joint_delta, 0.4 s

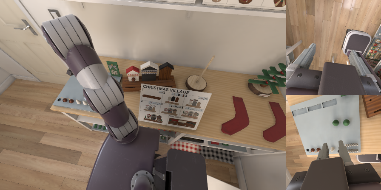R joints 43 17 16 99 -4 32 50, 384 -500 289, 18 -21 -96, -98 -1 -18, 30. L joints 48 19 22 106 0 33 -48, 300 454 208, 0 0 -100, 0 -100 0, 94. Torso joints 751. Base. Head -80 59. Camera -47 -67 831, 9 -51 -86, -98 -17 0

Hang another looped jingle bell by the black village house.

R377550578465303360826500 L500500500500501500499500 B500500500
